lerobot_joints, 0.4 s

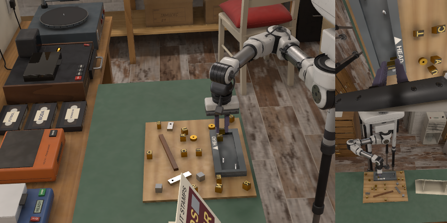R joints 92 93 -83 132 -83 94 -37, 557 -153 81, -1 0 -100, 98 -22 -1, 20. Torso joints 625. Base. Camera 1080 1266 1150, -19 -81 -55, -96 26 -5
{"j1.pos": 91.9, "j2.pos": 93.2, "j3.pos": -82.8, "j4.pos": 132.1, "j5.pos": -82.6, "j6.pos": 93.7, "j7.pos": -36.8, "grip.pos": 18, "t1.pos": 625.0, "forward.pos": 0.0, "left.pos": 0.0, "turn_left.pos": 0.0}

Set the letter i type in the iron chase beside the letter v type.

{"j1.pos": 90.2, "j2.pos": 93.1, "j3.pos": -83.8, "j4.pos": 131.8, "j5.pos": -83.6, "j6.pos": 92.9, "j7.pos": -33.9, "grip.pos": 0, "t1.pos": 625.0, "forward.pos": -0.1, "left.pos": 0.1, "turn_left.pos": 0.0}
